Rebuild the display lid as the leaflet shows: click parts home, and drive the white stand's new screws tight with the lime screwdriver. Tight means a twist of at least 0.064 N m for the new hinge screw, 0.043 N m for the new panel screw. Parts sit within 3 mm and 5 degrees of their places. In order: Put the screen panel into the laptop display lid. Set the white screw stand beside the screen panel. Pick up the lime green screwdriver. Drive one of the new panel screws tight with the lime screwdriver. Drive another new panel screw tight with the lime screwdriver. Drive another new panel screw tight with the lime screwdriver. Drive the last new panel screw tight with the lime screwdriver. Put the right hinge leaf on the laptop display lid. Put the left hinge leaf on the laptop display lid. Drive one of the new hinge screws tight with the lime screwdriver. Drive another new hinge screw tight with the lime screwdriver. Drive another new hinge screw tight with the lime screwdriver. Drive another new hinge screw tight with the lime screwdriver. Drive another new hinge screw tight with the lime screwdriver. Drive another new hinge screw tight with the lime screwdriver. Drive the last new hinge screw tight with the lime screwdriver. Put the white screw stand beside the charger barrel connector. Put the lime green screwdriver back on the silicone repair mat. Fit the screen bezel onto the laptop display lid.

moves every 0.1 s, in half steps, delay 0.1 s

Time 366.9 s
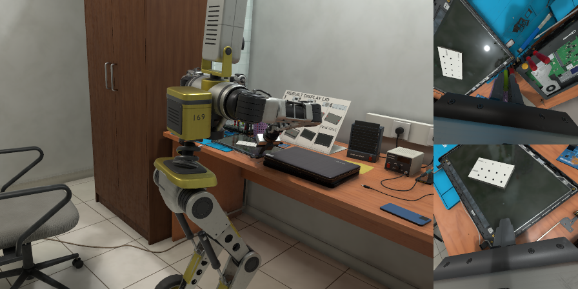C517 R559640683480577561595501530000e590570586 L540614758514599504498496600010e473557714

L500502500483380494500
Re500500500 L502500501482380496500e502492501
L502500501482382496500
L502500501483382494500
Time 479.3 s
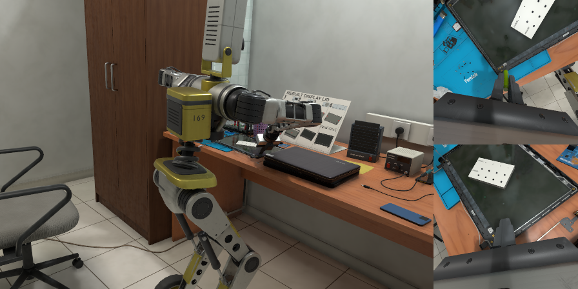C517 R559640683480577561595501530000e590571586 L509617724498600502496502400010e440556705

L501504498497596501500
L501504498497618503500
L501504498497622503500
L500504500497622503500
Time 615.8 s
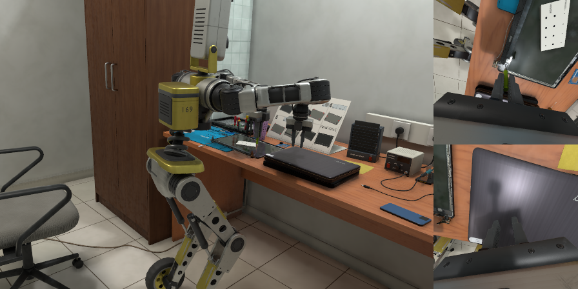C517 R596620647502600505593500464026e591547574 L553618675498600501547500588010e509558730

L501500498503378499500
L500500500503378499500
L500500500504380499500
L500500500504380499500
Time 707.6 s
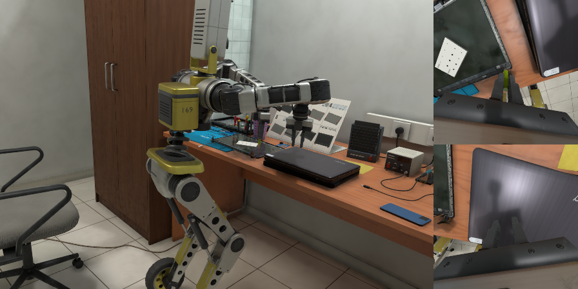C517 R596620647502600505593500464026e591547574 L556619673498600501534502406010e513543725

L498500499503380497500
L498500499503378497500
L500500500503378497500e500482494
L500500500503380499500
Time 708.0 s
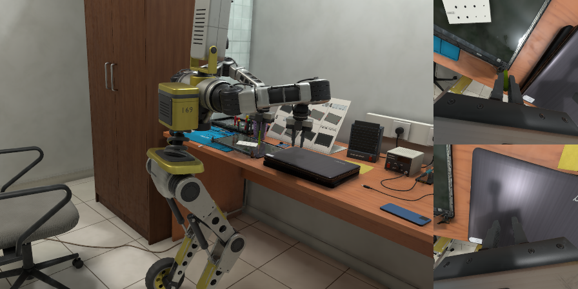C517 R596620647502600505593500464026e591547574 L556619673498600502595502468010e513540724

L500500500503380499500
L500500500501380496500e499480491
L498498499503380497500
L499498497503380499500
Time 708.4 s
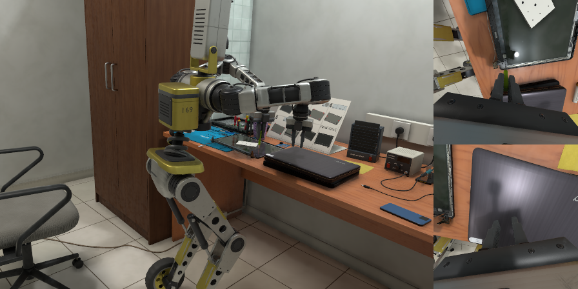C517 R596620647502600505593500464026e591547574 L556619673498600502584501554010e513536722

L501500498503380499500
L500500500503380497500e501474485
L500500500503378497500
L501500498503378497500
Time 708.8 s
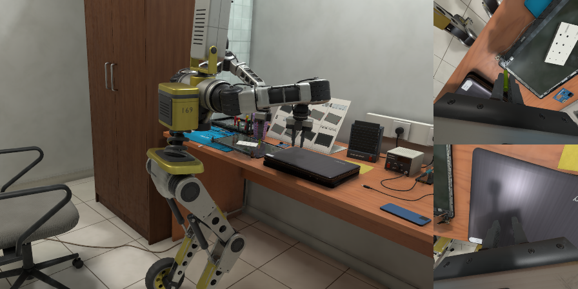C517 R596620647502600505593500464026e591547574 L556618672498600502510498599010e513531719

L501500498503380499500
L500500500503380499500
L500500500503380499500e502472477
L502500501503380497500
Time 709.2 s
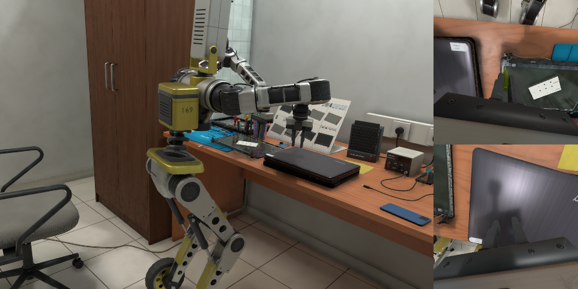C517 R596620647502600505593500464026e591547574 L556619672498600502428497569010e514526715

L502500501503380497500
L500500500503380499500
L500500500503378499500
L500500500503386499500
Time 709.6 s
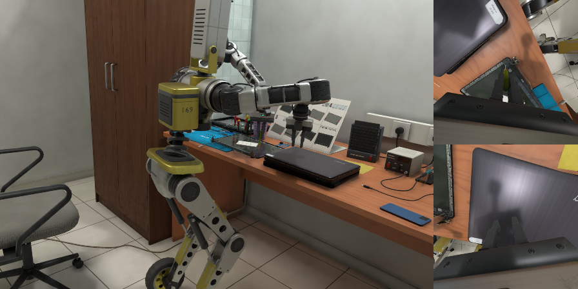C517 R596620647502600505593500464026e591547574 L556619672498600502401498487010e514520709

L500504500501430498500
L500508500501476498500
L500506500500496500500
L500504500500508500500
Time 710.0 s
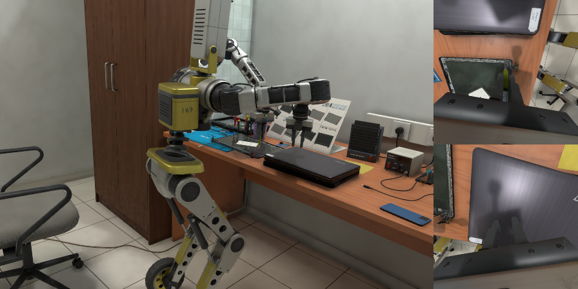C517 R595620647502600505593500464026e591547574 L556619672498600502416499447010e514518706

L500504500499550502500
L500504500497596501500
L499504502497618503500
L497504501497624503500
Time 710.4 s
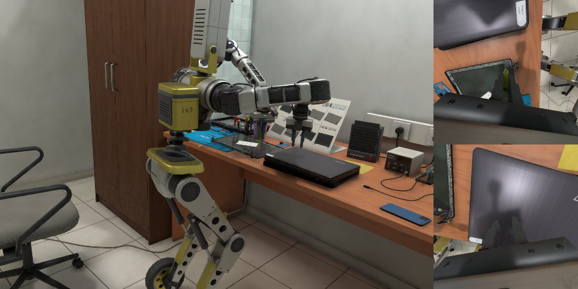C517 R595620647502600505593500464026e591547574 L556619672498600502401498490010e514522711

L498504499497624501500
L498504499497622503500e498526523
L499506502497622503500
L497504501497624503500
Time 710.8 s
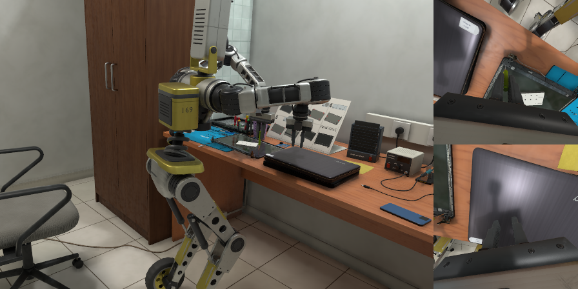C517 R595620647502600505593500464026e591547574 L556619672498600502430497571010e514528716

L497504501497624503500
L499506502497624503500
L499504502497624503500e499522515
L499506502497622503500
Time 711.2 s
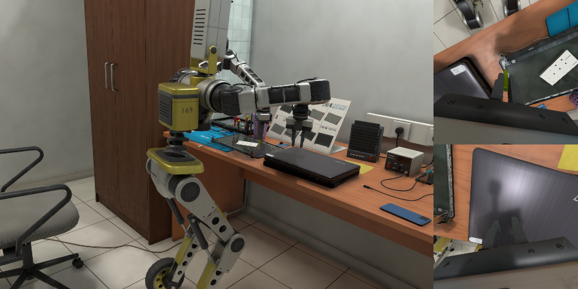C517 R595620647502600505593500464026e591547574 L556619672498600502513498599010e513533720

L499506502497622503500
L499504502497624503500
L499504502497624503500e498520512
L499506502497622503500
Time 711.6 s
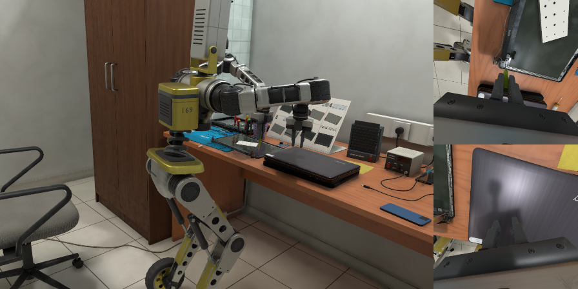C517 R596620647502600505593500464026e591547574 L556619672498600502586501552010e513537722

L499506502497622503500
L499506502497624503500e500516506
L499506502497624503500
L499506502497622501500
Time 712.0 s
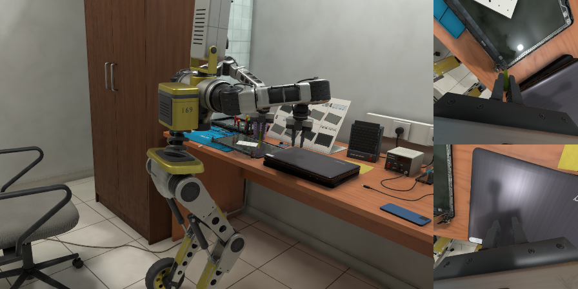C517 R595620647502600505593500464026e591547574 L556619672498600501594502465010e513541724

L499506502497622501500
L500506500499624504500
L502506501499624504500e501510503
L500506500497622503500
